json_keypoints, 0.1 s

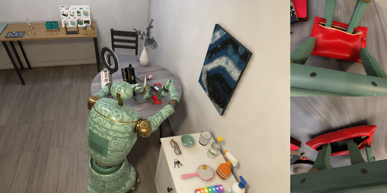R 682 -108 19, -22 40 -89, -88 -48 0, 33. L 652 -73 20, 41 -64 -65, -84 -54 -1, 93. Base. Camera -611 -643 1306, 65 34 -68, 51 -86 5
{"right": {"points": [708.3, -156.5, 126.2, 705.5, -95.5, 19.5, 658.7, -121.3, 19.3]}, "left": {"points": [602.6, 3.0, 97.9, 604.6, -104.0, 19.4, 700.0, -43.0, 20.4]}, "base": [0.0, 0.0, 0.000]}

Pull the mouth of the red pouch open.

{"right": {"points": [709.8, -155.9, 118.7, 707.2, -95.3, 11.6, 659.7, -121.5, 11.7]}, "left": {"points": [603.6, 0.8, 88.6, 604.1, -104.8, 7.6, 700.9, -43.0, 9.1]}, "base": [0.1, 0.0, 0.000]}
